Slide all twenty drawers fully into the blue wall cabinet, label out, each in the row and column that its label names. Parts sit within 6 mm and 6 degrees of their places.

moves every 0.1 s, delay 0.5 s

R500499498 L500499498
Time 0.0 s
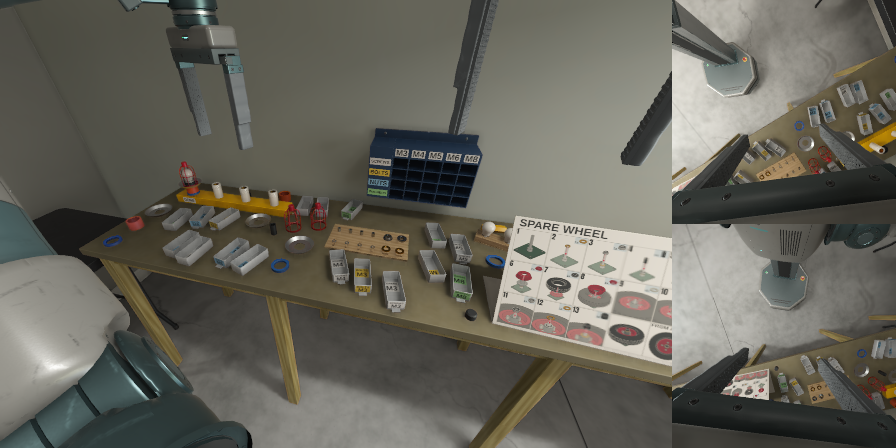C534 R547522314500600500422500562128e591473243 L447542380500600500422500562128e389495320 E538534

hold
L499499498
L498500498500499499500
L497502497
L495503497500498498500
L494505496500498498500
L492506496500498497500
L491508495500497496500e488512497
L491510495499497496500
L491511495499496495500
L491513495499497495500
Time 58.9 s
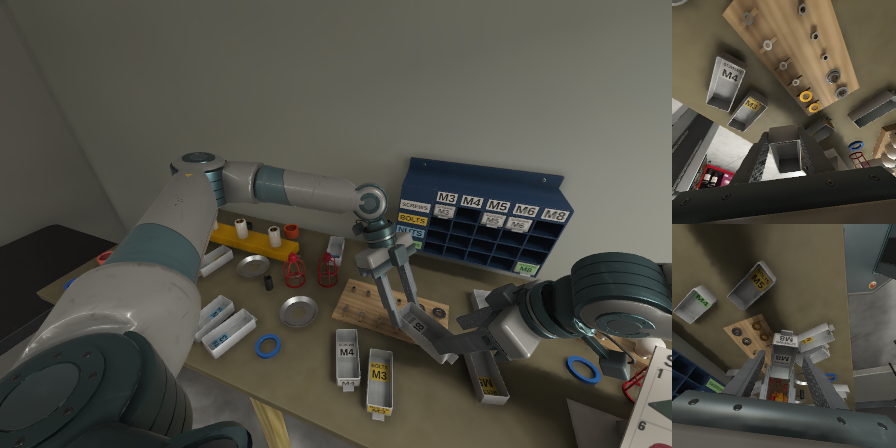C534 R554618325468586539422500437068e639534249 L539627343532586461577499563051e433560373 E538534

hold
R500500499
hold
R500499498501500500472
hold
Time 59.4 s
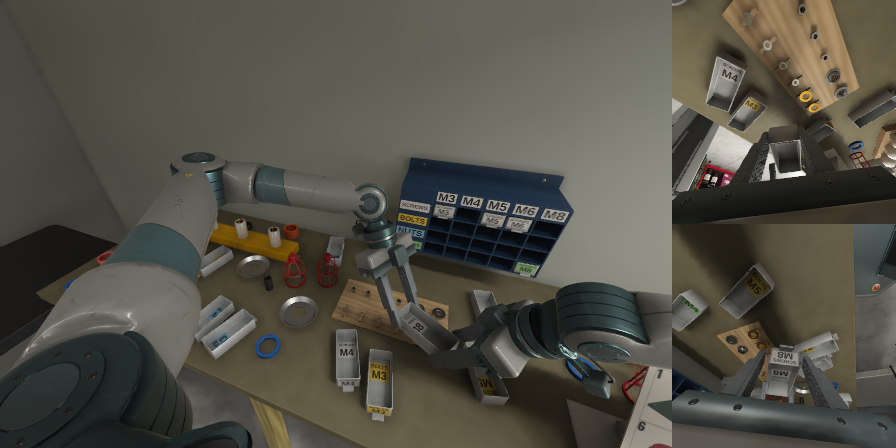C534 R554627325468586539423500436068e639541250 L539627343532586461578500563051e433560373 E538534

hold
hold
hold
hold
hold
hold
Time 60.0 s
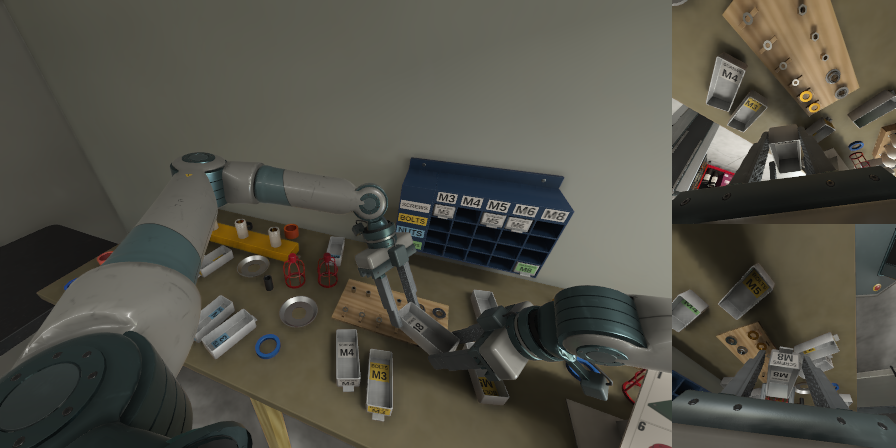C534 R554628325468586540423500436068e639541250 L539627343532586461578499563051e433560373 E538534

hold
hold
L500499498500500500517
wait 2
L500499499
L499497501
L495494505
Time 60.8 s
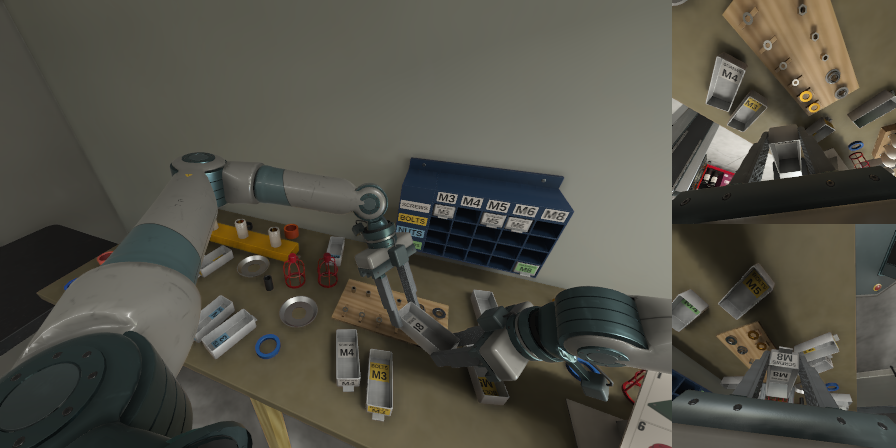C534 R554628325468586540423501436051e639541250 L539627343532586461577499563051e433560373 E538534

L490489511
L484484517
L481481522
L478479525
R503497499 L480481522
R508495501500501500500 L482486517
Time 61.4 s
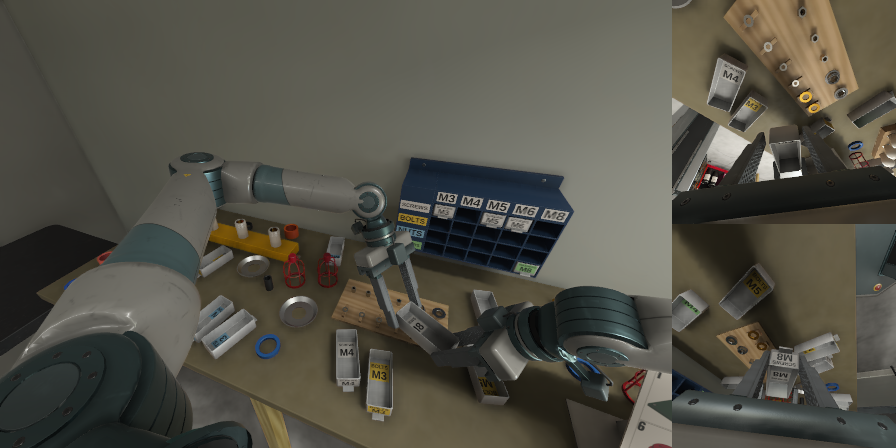C534 R554628325468586540423501436051e639541250 L538627344532586461577500563068e432560373 E538534

R520490503500504500500 L478491515e483495494
R533484506500509500500 L466493516500499501500
R548476508501518501500e513486471 L452495520500496501500
R561468511502528501500e514483466 L438497523500491500500
R569464515504537501500e512484468 L429499525500485500500
